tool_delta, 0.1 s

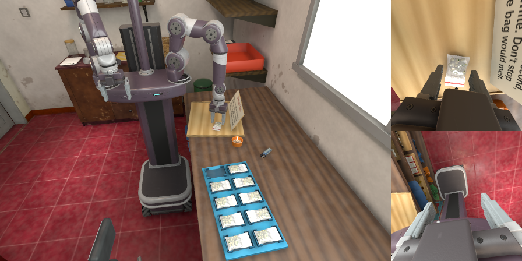R -375 461 866, 0 100 0, -100 0 -10, 94. L 102 740 1041, 0 100 0, 93 0 -37, 54. Base. Camera 785, -3 61 79, 100 4 0

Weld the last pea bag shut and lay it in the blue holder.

R500500500 L500500499500500494500 B500500500
